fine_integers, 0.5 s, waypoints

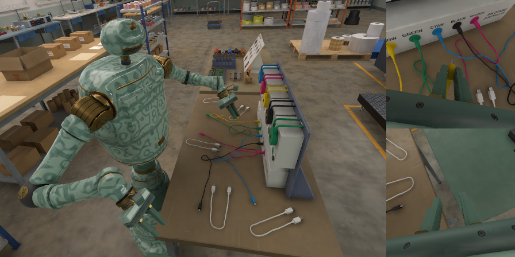R 369 -397 1022, 67 0 -75, 1 -100 1, 32. L 433 331 1015, 62 -23 -75, -36 -93 -1, 13. Base. Camera 653 -685 1674, -35 73 -58, 92 40 -5
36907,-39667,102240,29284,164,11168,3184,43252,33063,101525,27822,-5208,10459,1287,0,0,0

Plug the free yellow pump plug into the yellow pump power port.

36921,-39695,102200,29292,168,11175,3184,49855,31074,108375,29958,2744,11370,0,-4,4,1
